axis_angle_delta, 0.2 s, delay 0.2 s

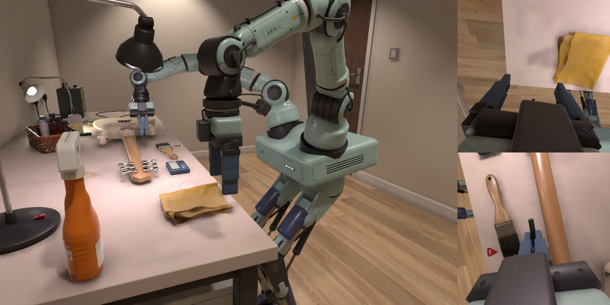R 463 -286 72, 2 41 -91, 100 -3 0, 9. L 379 413 116, 0 0 -100, -9 -100 0, 90. Camera 559 919 320, -34 -90 -27, -93 36 0

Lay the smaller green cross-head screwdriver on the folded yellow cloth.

right position: -1.5 1.5 2.3; rotation: 0.62 0.78 0.11 0.1; gripper: 0.7
left position: 0.0 0.0 0.0
